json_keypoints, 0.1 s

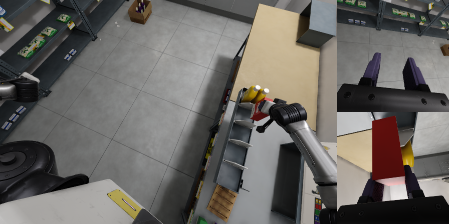R 688 -211 1194, 57 10 -82, -18 98 0, 40. L 130 758 1283, 6 89 -46, 99 1 13, 44. Base. Head 34 69. Camera 206 32 1799, 30 20 -93, 57 -82 0
{"right": {"points": [619.7, -224.0, 1292.2, 693.1, -240.7, 1194.1, 682.2, -182.1, 1194.0]}, "left": {"points": [123.4, 651.8, 1338.0, 161.8, 758.2, 1286.7, 98.1, 757.8, 1278.4]}, "base": [0.0, 0.0, 0.000], "head": [0.601, 1.200]}

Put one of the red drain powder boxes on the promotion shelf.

{"right": {"points": [621.2, -224.7, 1250.9, 693.8, -236.7, 1152.9, 684.7, -187.5, 1152.9]}, "left": {"points": [123.2, 651.7, 1337.8, 161.7, 758.1, 1286.5, 98.0, 757.7, 1278.2]}, "base": [0.0, -0.1, 0.000]}
